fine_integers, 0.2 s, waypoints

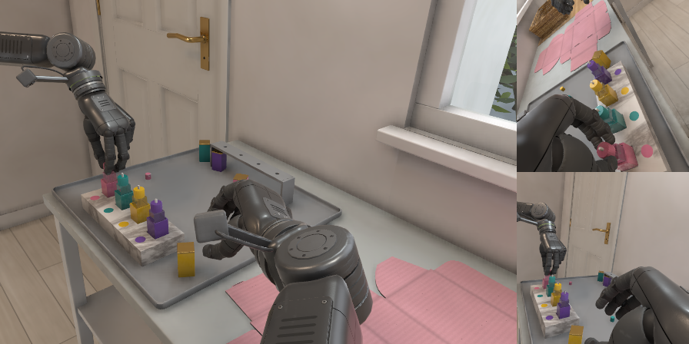R 430 -184 158, -9 71 -70, 66 57 50, 36, tips 15 21 124, 21 72 125, 4 72 125, -12 73 122, -28 75 109. L 457 195 99, -1 0 -100, -17 99 1, 12, tips 15 -33 124, 24 -59 125, 6 -60 125, -10 -43 56, -22 -42 51. Base. Camera 149 -551 472, 62 65 -44, 74 -68 5
43042,-18393,15807,-8773,-24641,-9836,3648,1501,2085,12446,2095,7235,12545,409,7231,12535,-1242,7301,12175,-2763,7481,10939,45703,19482,9874,2682,-31228,-73,1167,1510,-3271,12391,2398,-5861,12494,592,-6015,12529,-998,-4277,5607,-2186,-4198,5082,0,0,0

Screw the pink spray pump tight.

43075,-18402,15850,-8768,-24637,-9852,3662,1513,2053,12451,2092,7194,12566,408,7225,12539,-1245,7294,12177,-2750,7511,10937,45754,19404,9950,-4553,-31049,23,0,1516,-4166,12094,2292,-5379,12323,592,-5615,12329,-1009,-4304,5591,-2150,-4200,5070,-4,-2,-2
